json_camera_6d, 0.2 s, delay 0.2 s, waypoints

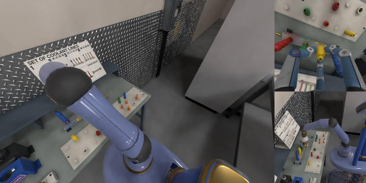R -382 95 662, 1 68 73, -76 48 -44, 24, tips 0 -19 145, 17 11 145, -18 10 145. Base. Camera 730, 0 -67 -74
{"arm": {"position": [-0.382, 0.095, 0.662], "rotation": [0.652, 0.553, -0.519, -0.758, 0.480, -0.441], "gripper": 0.024, "thumb": [0.000, -0.019, 0.145], "index": [0.017, 0.011, 0.145], "middle": [-0.018, 0.010, 0.145]}, "base": [0.000, 0.000, 0.000]}

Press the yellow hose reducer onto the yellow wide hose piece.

{"arm": {"position": [-0.429, 0.065, 0.654], "rotation": [0.652, 0.559, -0.513, -0.758, 0.482, -0.439], "gripper": 0.009, "thumb": [0.000, 0.005, 0.132], "index": [-0.011, -0.006, 0.125], "middle": [0.011, -0.006, 0.125]}, "base": [0.000, 0.000, 0.000]}
